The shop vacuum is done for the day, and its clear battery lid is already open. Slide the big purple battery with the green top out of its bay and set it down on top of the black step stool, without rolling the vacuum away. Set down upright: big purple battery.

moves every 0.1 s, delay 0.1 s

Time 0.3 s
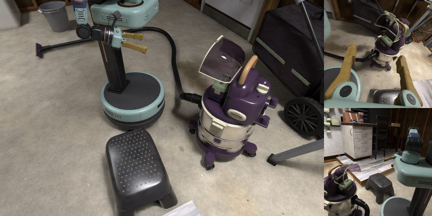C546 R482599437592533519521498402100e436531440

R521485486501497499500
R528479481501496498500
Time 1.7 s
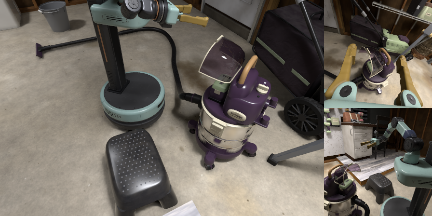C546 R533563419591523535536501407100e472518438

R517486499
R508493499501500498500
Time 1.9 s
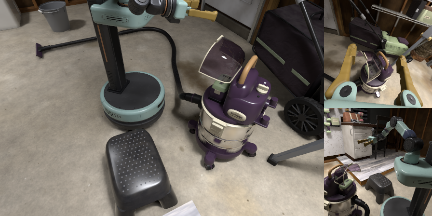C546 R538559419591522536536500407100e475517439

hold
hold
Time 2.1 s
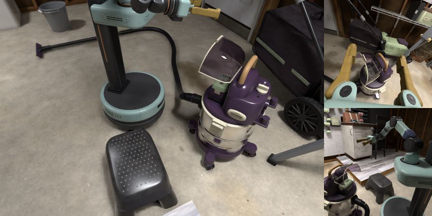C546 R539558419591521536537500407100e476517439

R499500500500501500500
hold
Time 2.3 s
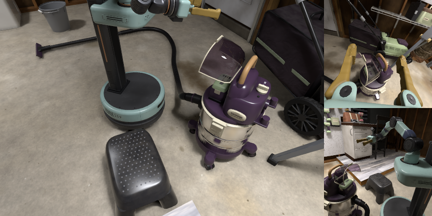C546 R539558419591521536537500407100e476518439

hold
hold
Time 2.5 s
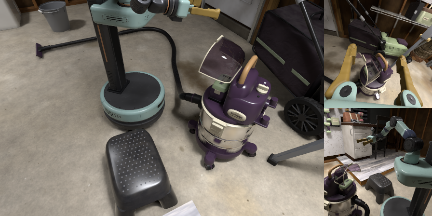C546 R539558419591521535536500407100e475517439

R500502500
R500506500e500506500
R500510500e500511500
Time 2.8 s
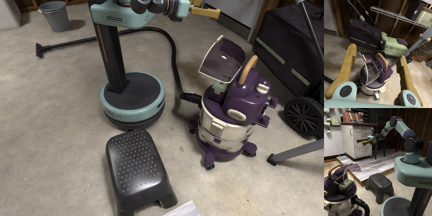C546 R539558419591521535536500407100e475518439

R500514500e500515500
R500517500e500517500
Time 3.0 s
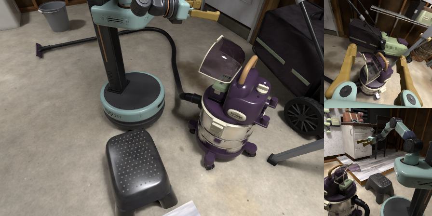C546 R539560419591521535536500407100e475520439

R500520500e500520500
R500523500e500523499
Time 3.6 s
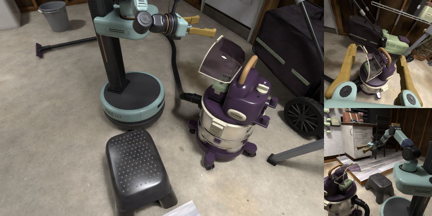C546 R539574419591521535536500407100e476533438

R500522500e500522500
R500522500e500522500
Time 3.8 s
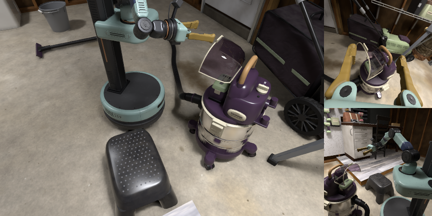C546 R539580419591521535536500407100e476540438

R500522500e500522500
R500521500e500522500
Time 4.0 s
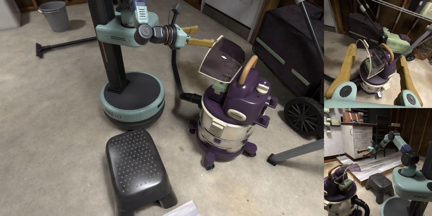C546 R539584419591521535536500407100e476542438

R500522500e500522500
R500521500e500522500
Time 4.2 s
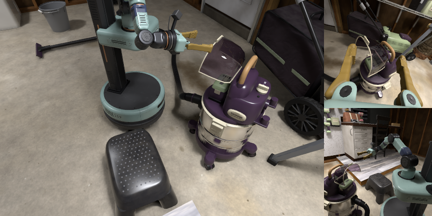C546 R539588419591521535536500407100e476547438

R500522500e500522500
R500521500e500522500
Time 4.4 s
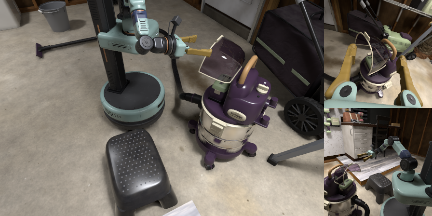C546 R539593419591521535536500407100e476551439

R500523500e500523500
R500524500e500523500
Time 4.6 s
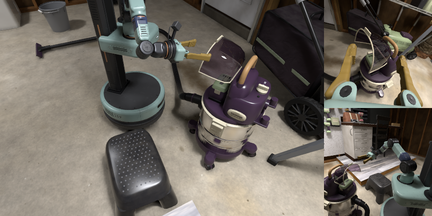C546 R539598419591521535536500407100e476558439

R500522500e500522500
R500522500e500522500
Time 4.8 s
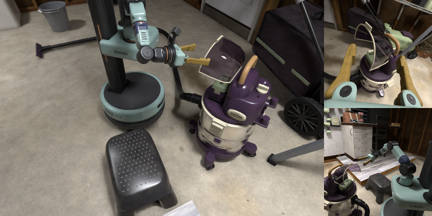C546 R539602419591521535536500407100e476561438

R500521500e500522500
R500522500e500523500
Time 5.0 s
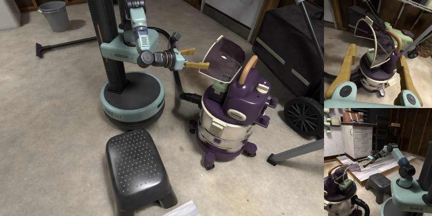C546 R539608419591521535536500407100e476568439

R500523500e500523500
R500523500e500523500
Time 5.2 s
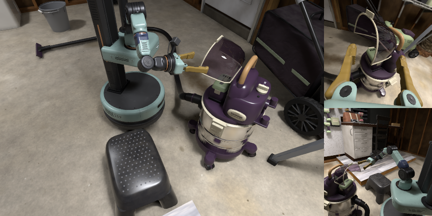C546 R539611419591521535536500407100e476570439

R500522500e500523500
R500523500e500523500
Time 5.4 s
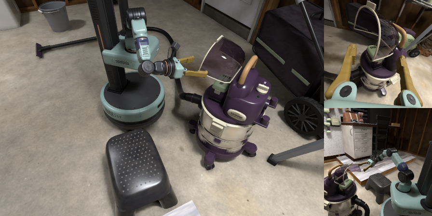C546 R539616419591521535536500407100e476575439

R500523500e500523500
R500522500e500523500
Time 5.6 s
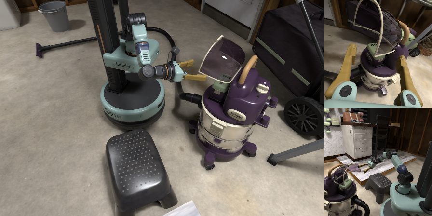C546 R539621419591521535536500407100e476580439

R500523500e500523500
R500523500e500523499
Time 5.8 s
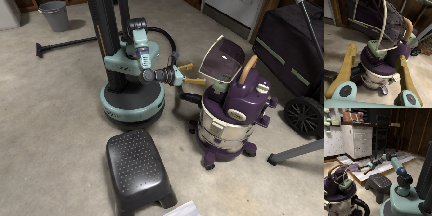C546 R539627419591521535536500407100e476587439

R500522500e500522499
R500521500e500521500
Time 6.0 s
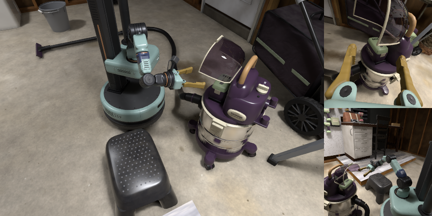C546 R539631419591521535536500407100e476589439

R500521500e500521500
R500519500e500520501
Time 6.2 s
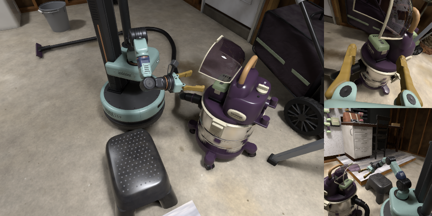C546 R539635419591521535536500407100e476594439

R500515500e499519502
R500511500e500514502
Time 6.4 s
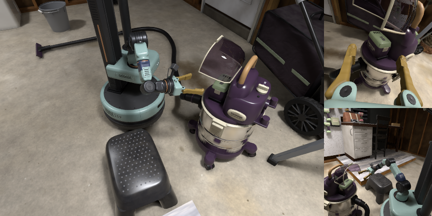C546 R539640419591521535536500407100e475600439

R500507500e500508500
hold
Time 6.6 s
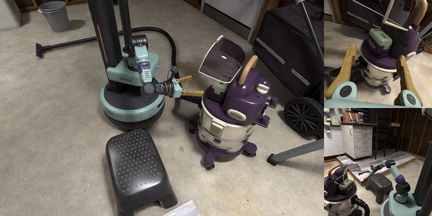C546 R539642419591521535536500407100e475602439

R500502500
hold
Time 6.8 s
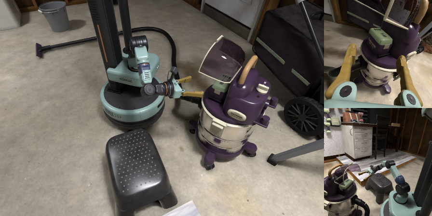C546 R539642419591521535536500407100e475602439

hold
hold
R505502500500499499487
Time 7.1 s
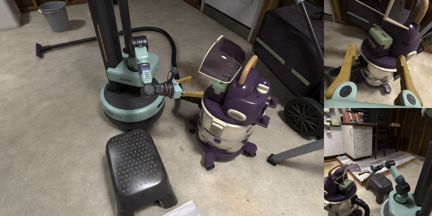C546 R539642419591521535536500407100e476602439

R512504499501499497500
R518507498502499496500
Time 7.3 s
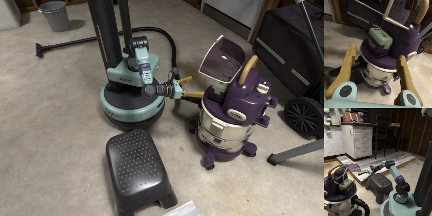C546 R541643419591520536537500407100e476602439

R522508498502499495500
R524508498502499495500
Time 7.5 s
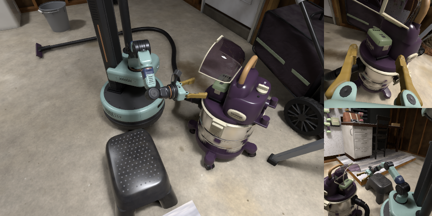C546 R545644418591516537538500407088e478605437

R526508498502499495500
R526509497502499495500
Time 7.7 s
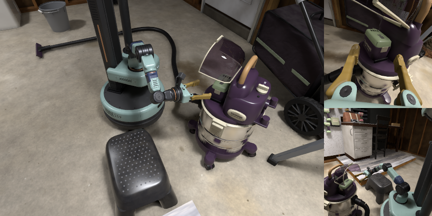C546 R550646418591512539539500408087e481610436

R525509498502498495500
R523507500502498495500
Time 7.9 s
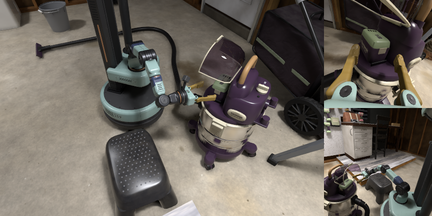C546 R557648417591508541541500409087e486619434

R522505503501499496500
R519504505501500498500
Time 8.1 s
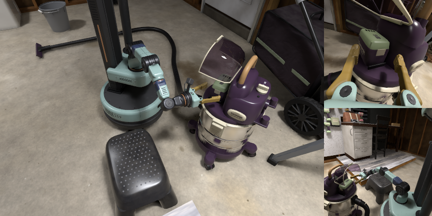C546 R561649418591505542542500409087e488624434

R515502507500499499500
R511501507
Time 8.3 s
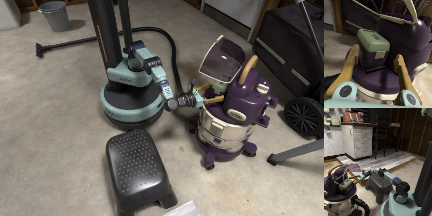C546 R564650419590504542543500409087e489625435

R509501507500499500500
R506500506
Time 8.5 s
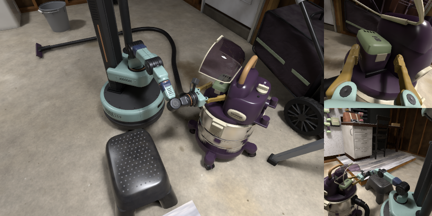C546 R566650421590504543543499410087e491625435

R505500505500499500500
R503500504
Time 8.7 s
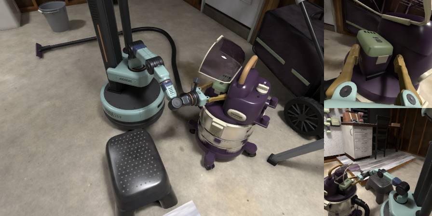C546 R567650422590504544544500410087e492625436

R502500503
R502500503
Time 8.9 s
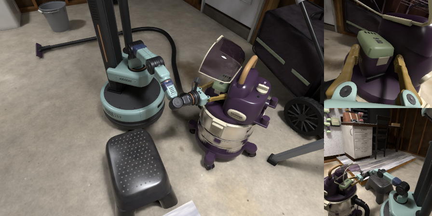C546 R568650422590504544544500410087e492625436

R502500503500500500473
hold
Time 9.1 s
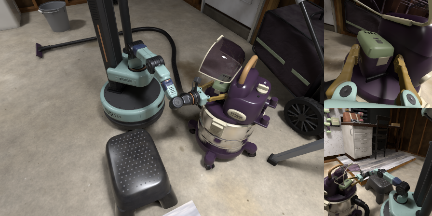C546 R568650423590504544544500410087e492624436

R502500502500499500500
hold
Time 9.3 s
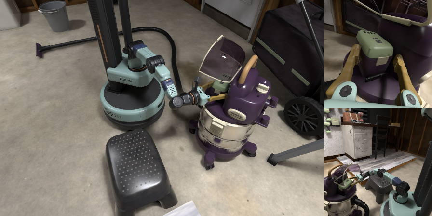C546 R568650423590504543544500410084e492624436

hold
R501500502
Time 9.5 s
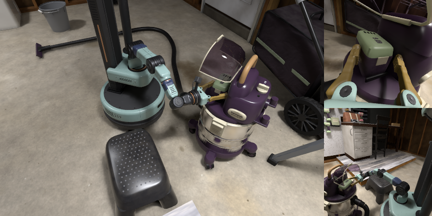C546 R568650423590504544544500410084e492625436

hold
hold
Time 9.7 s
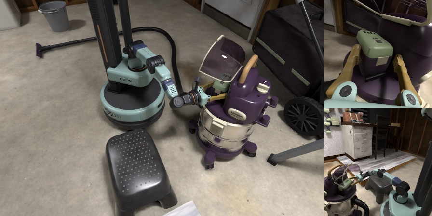C546 R569650423590504544544500410084e492624436

hold
hold
